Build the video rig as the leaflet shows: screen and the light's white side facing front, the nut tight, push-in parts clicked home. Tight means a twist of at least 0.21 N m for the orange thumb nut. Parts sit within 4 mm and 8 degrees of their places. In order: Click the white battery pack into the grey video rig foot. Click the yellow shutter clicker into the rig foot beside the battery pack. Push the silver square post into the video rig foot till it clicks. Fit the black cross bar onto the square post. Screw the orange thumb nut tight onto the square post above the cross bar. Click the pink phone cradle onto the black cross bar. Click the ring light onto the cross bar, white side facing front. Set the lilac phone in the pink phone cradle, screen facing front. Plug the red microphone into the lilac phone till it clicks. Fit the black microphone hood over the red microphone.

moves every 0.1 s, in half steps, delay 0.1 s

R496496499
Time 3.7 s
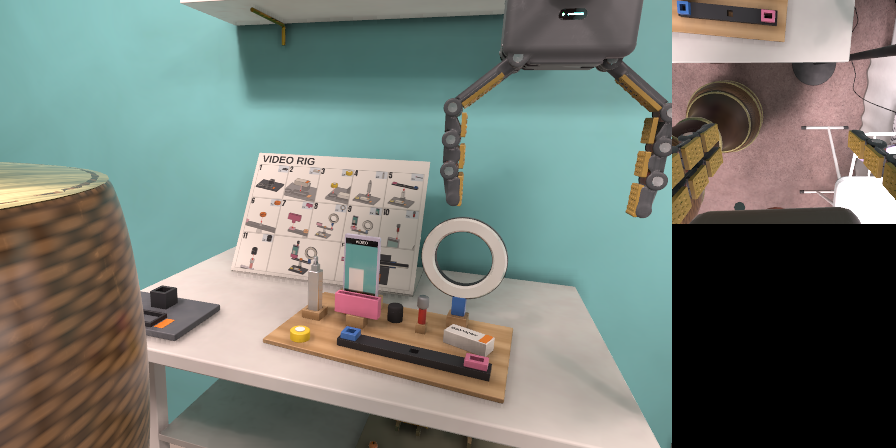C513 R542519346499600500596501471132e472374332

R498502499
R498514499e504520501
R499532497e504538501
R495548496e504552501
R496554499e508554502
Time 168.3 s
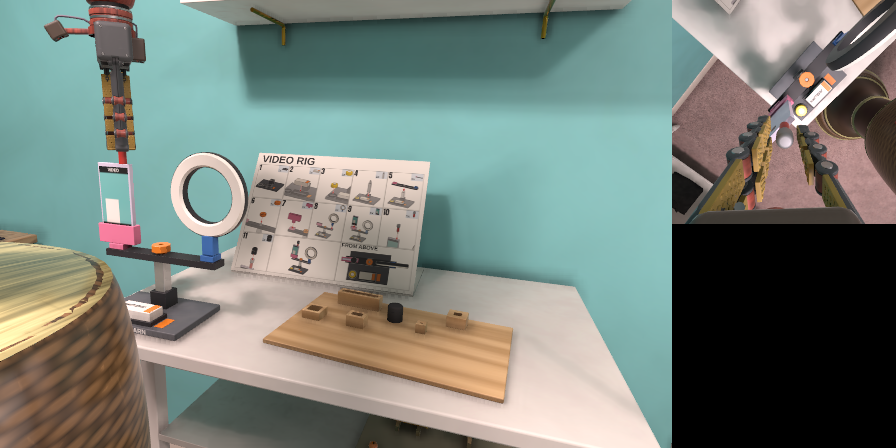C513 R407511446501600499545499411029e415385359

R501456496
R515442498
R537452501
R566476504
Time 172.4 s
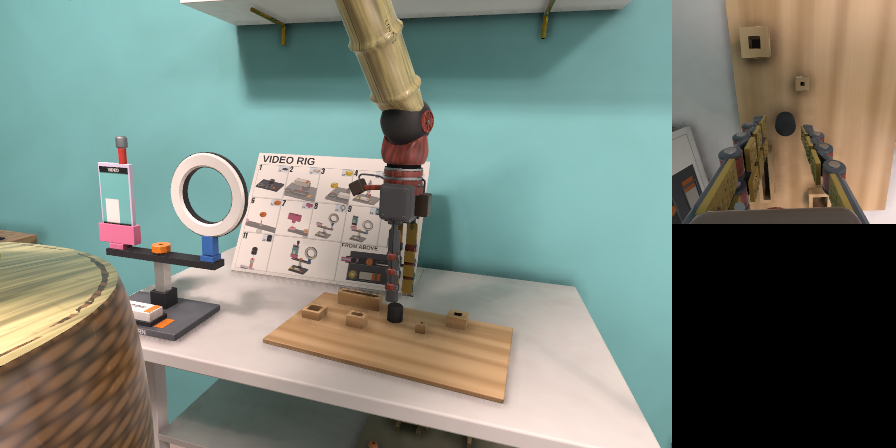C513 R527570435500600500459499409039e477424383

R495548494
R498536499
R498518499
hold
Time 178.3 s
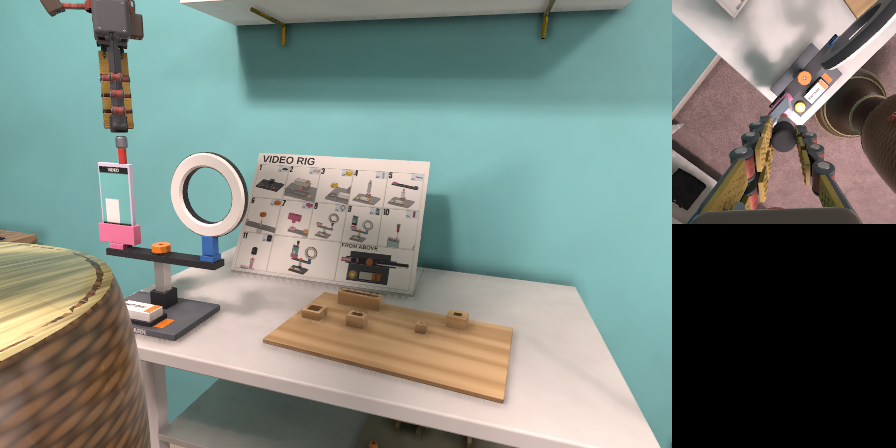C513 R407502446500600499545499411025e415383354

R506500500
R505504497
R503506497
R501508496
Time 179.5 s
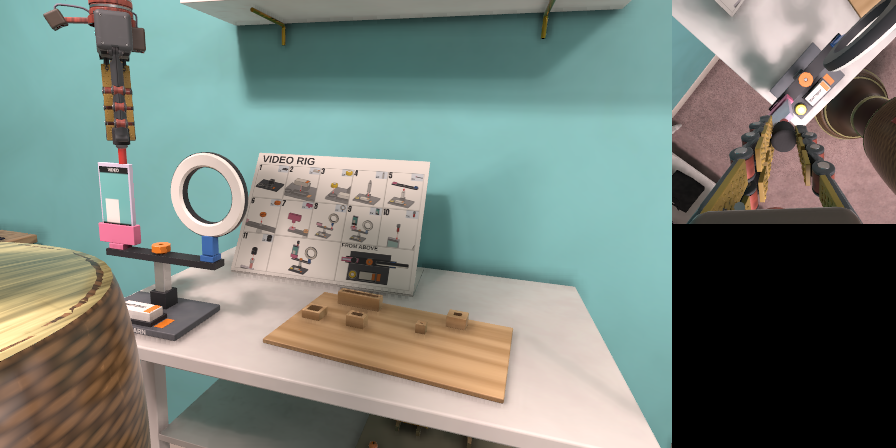C513 R408508446501600499545499411025e415384357

R501506496
R501502496
hold
hold
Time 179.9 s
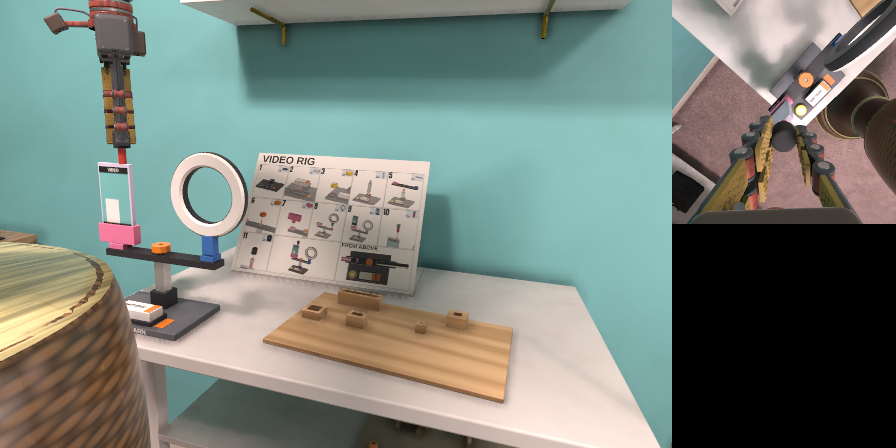C513 R408509446500600500545499411025e415384357

hold
R501500498500500500513
hold
hold
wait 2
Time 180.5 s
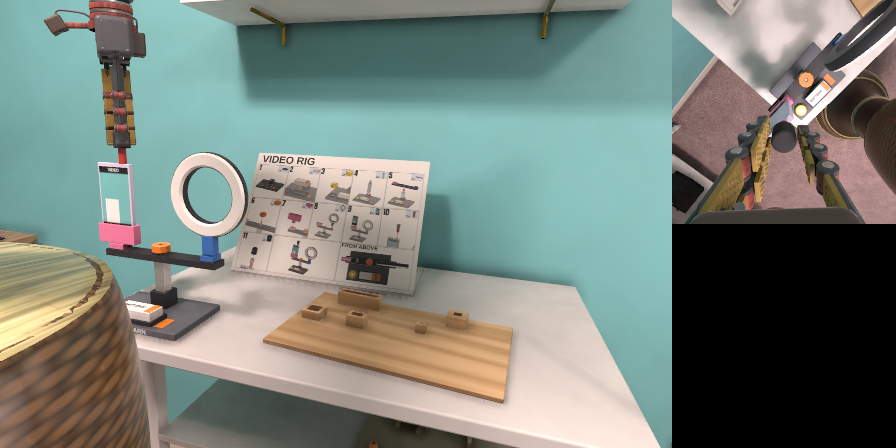C513 R408509446501600499545499411038e415385357

hold
R503480497
R503452497
R501432490
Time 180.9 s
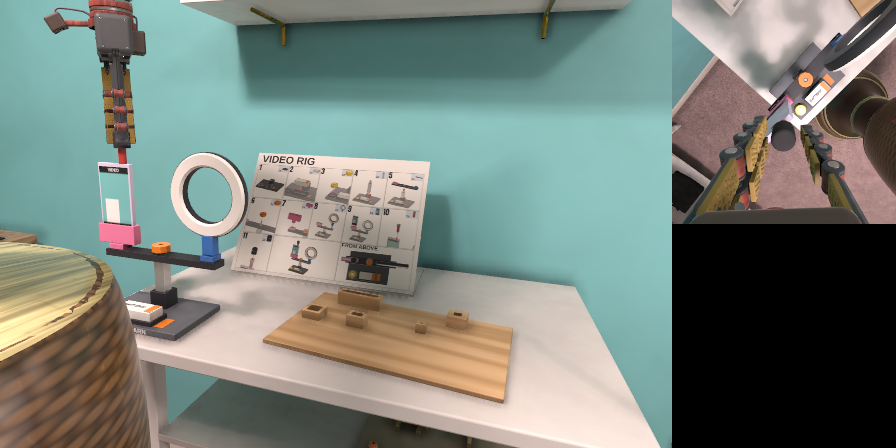C513 R408506446501600500545499411038e415384356

R501434477
R502450453
R505464424
R506476399498500499540
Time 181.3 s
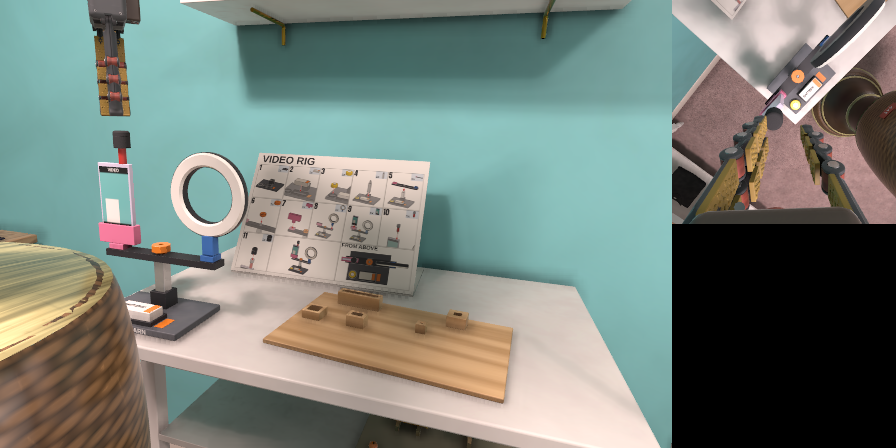C513 R408495436501600500545500411038e416380344

R508482387498500499540
R507488391498500499540
R506490408498500499540
R505494437498500499540
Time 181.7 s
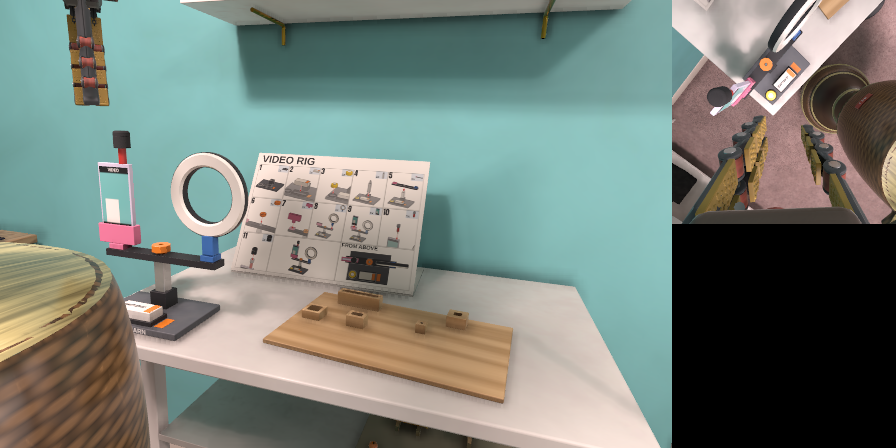C513 R409493417501600500545500411046e418378324

R503496470
hold
hold
hold
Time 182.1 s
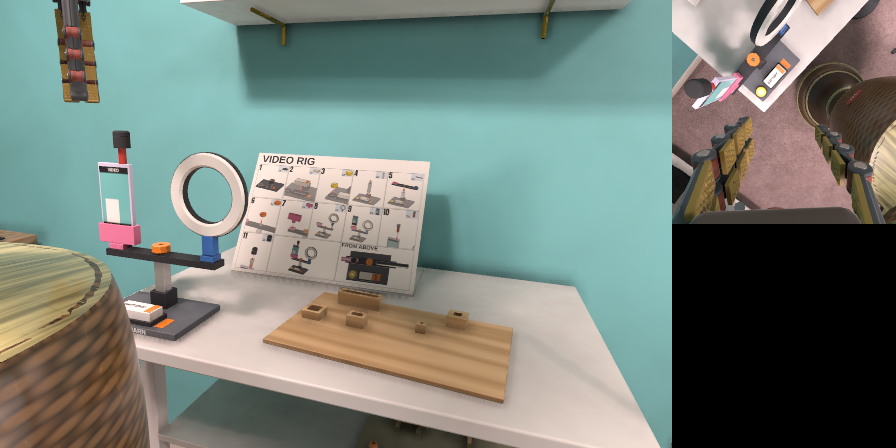C513 R410493414501600499545499411079e418378321

hold
hold
hold
hold
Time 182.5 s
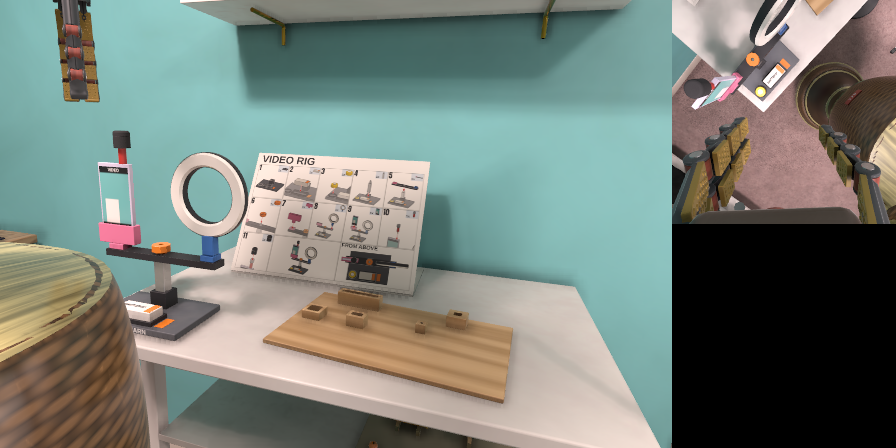C513 R410493414501600499545499411079e418378320

hold
hold
hold
hold
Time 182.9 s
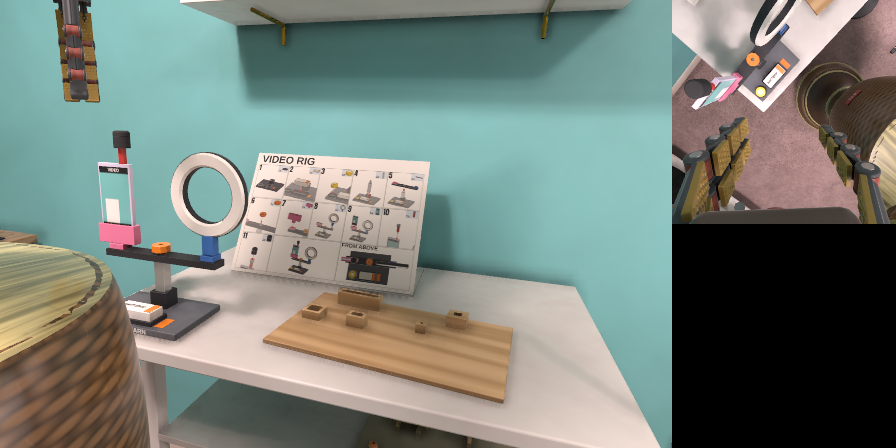C513 R410493414501600499545499411079e418378321

hold
hold
hold
hold
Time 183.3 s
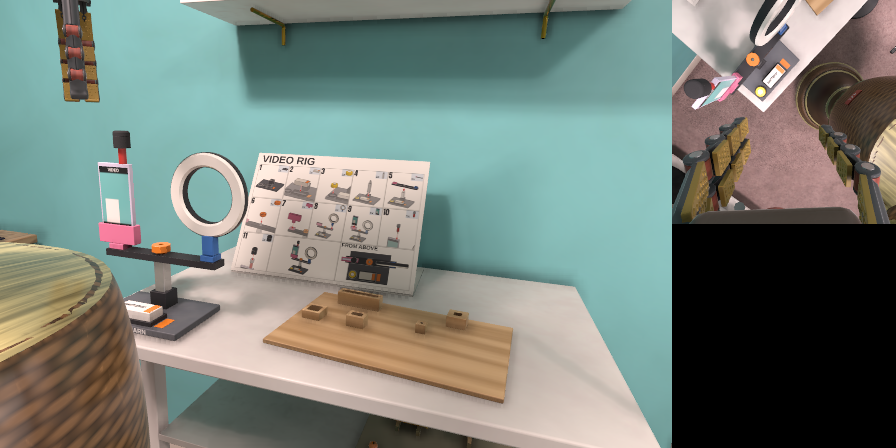C513 R410493414501600499545499411079e418378321

hold
hold
hold
hold
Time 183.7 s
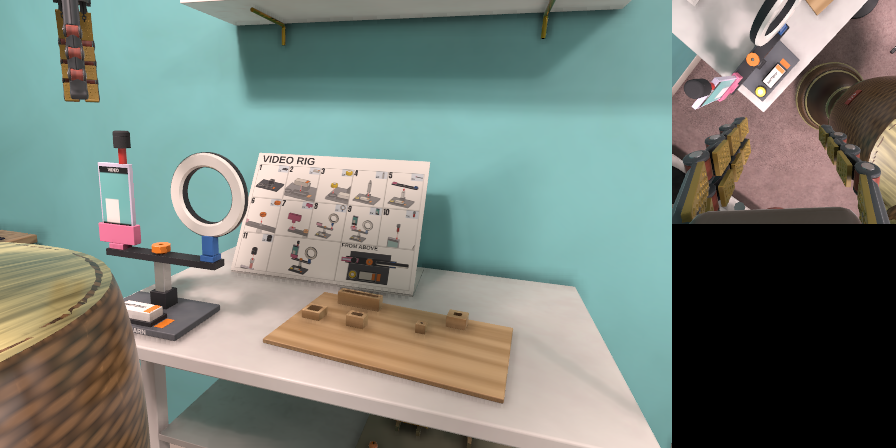C513 R410493414501600499545499411079e418378321

done
